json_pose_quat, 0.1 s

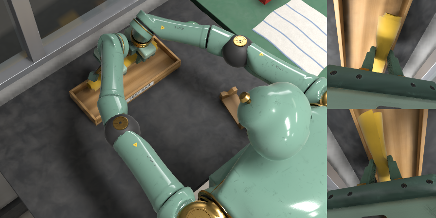R 684 -53 83, 24 1 -97, -97 -2 -24, 28. L 682 62 85, 26 -2 -97, 97 2 26, 28. Base. Camera -79 510 1363, 37 -34 -87, -64 -77 3
{"right": {"position": [0.684, -0.053, 0.083], "rotation": [0.089, -0.708, 0.696, -0.080], "gripper": 0.028}, "left": {"position": [0.682, 0.062, 0.085], "rotation": [0.100, 0.694, 0.708, 0.084], "gripper": 0.028}, "base": [0.000, 0.000, 0.000]}

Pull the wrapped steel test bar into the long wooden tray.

{"right": {"position": [0.671, -0.055, 0.056], "rotation": [0.087, -0.710, 0.695, -0.081], "gripper": 0.015}, "left": {"position": [0.670, 0.062, 0.059], "rotation": [0.100, 0.692, 0.710, 0.085], "gripper": 0.016}}
